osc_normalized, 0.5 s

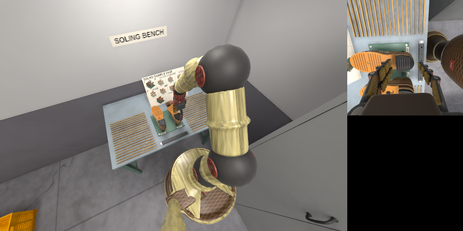R 463 -73 197, -1 0 -100, -100 1 1, 77. Base. Camera 40 162 956, 48 -22 -85, -41 -91 0

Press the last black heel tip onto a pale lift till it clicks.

[0.002, 0.004, 0.487, 0.000, 0.000, 0.000, -0.16, 0.000, 0.000, 0.000]
